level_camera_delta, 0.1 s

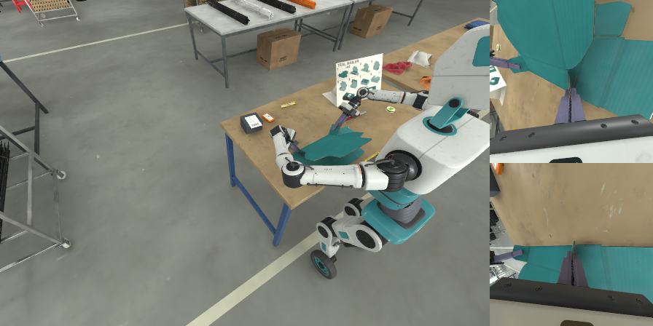R 572 895 998, -49 79 -38, 83 55 5, 2. L 300 895 826, 56 78 29, -40 55 -73, 2. Base. Camera 1721, -1 78 63, 100 1 0

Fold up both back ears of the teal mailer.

R500502501490506502498 L498502501498493490498 B500500500
